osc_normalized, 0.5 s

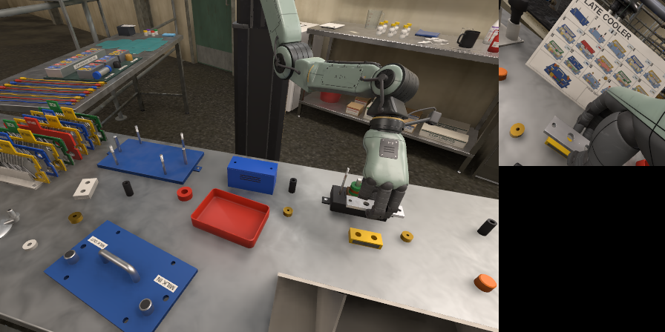R 629 393 102, -1 0 -100, 100 -3 -1, 28, tips 20 31 149, 30 78 150, 8 78 150, -13 51 67. Camera 1079 192 518, -77 -16 -62, -21 98 2

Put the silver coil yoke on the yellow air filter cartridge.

[0.137, 0.006, -0.360, 0.000, 0.000, 0.000, 0.78, -0.005, -0.006, 0.001, 0.000, 0.000, 0.000, 0.000, 0.000, 0.000, -0.006, 0.006, 0.000]
